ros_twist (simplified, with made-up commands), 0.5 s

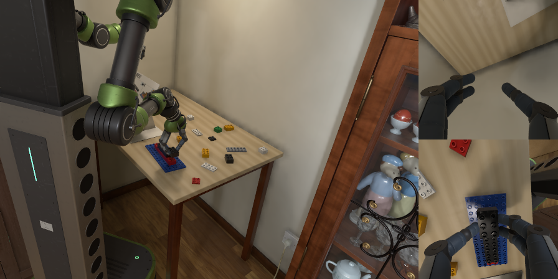R 249 -253 77, -4 3 -100, -75 66 5, 25, tips 0 -21 144, 12 22 146, -12 21 146. L 782 206 280, 37 1 -93, -35 93 -13, 44, tips 0 31 145, 12 -30 147, -12 -30 147. Base. Camera -706 -623 698, 85 20 -48, 28 -95 11

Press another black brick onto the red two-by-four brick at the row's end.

right_twist: {linear: {x: -0.002, y: 0.000, z: -0.020}, angular: {x: -0.04, y: -0.01, z: 0.02}}
right_gripper: {position: 0.011}
right_thumb: {thumb_x: 0.000, thumb_y: 0.000, thumb_z: 0.000}
right_index: {index_x: 0.000, index_y: 0.000, index_z: 0.000}
right_middle: {middle_x: 0.000, middle_y: 0.000, middle_z: 0.000}
left_twist: {linear: {x: 0.000, y: 0.000, z: 0.000}, angular: {x: 0.00, y: 0.00, z: 0.00}}
left_gripper: {position: 0.044}
left_thumb: {thumb_x: 0.000, thumb_y: 0.000, thumb_z: 0.000}
left_index: {index_x: 0.000, index_y: 0.000, index_z: 0.000}
left_middle: {middle_x: 0.000, middle_y: 0.000, middle_z: 0.000}
cmd_vel: {linear: {x: 0.000, y: 0.000}, angular: {z: 0.000}}
